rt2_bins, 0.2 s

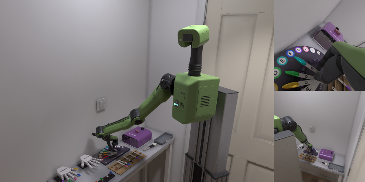R 312 -528 60, -15 4 -99, -84 -53 10, 0, tips 15 35 124, 16 57 125, 6 44 72, -10 40 64. Base. Camera 748 805 902, -41 -87 -26, -91 42 3

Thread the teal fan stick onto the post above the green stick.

0 128 128 126 128 128 128 255 128 128 128 128 128 128 128 128 128 128 128 128 128 128 128
